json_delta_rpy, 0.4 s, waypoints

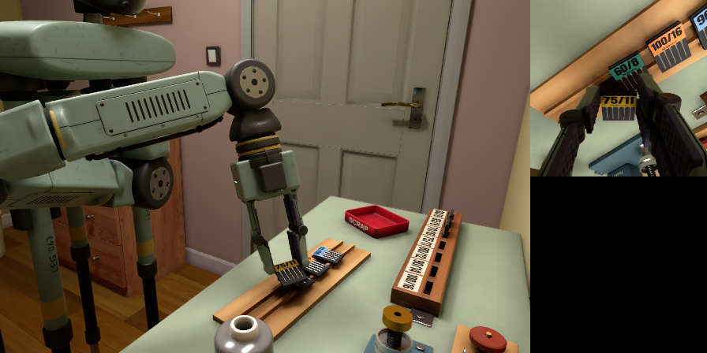R 587 -122 965, 30 -12 -95, 77 62 16, 35. Base. Camera 734 -570 1226, -35 89 -29, 93 37 1

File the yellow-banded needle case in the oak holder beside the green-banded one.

{"arm": {"position": {"x": 49.9, "y": 62.1, "z": 14.9}, "rotation": {"roll": 15.4, "pitch": 0.1, "yaw": -44.8}, "grip": 0.25}, "base": {"forward": -0.1, "left": -0.2, "turn_left": 0.0}}
